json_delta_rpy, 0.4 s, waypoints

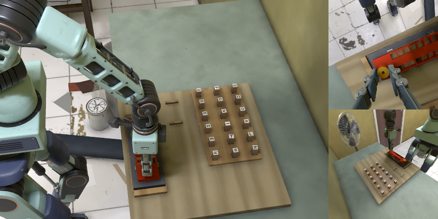R 370 -166 100, -1 0 -100, 16 99 0, 26. Base. Camera 324 -823 1162, 9 62 -78, 99 -15 0

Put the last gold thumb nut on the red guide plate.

{"arm": {"position": {"x": -0.5, "y": -0.9, "z": -12.8}, "rotation": {"roll": 0.0, "pitch": -0.1, "yaw": 0.0}, "grip": 0.00}, "base": {"forward": -0.1, "left": 0.0, "turn_left": 0.0}}
